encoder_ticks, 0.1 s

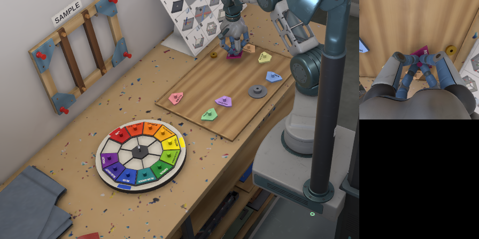R joints 69 -45 43 81 0 56 19, 541 -344 64, 0 0 -100, 74 -68 0, 9, tips 0 -13 157, 14 0 157, 0 16 157, -14 0 157. Torso joints 578. Base. Camera -376 1017 1388, 48 -50 -72, -80 -58 -13
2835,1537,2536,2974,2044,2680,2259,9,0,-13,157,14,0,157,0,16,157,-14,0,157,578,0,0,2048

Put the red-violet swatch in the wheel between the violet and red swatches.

2819,1521,2493,2995,2044,2704,2291,0,0,-9,155,8,0,153,0,8,153,-7,0,154,578,0,0,2048
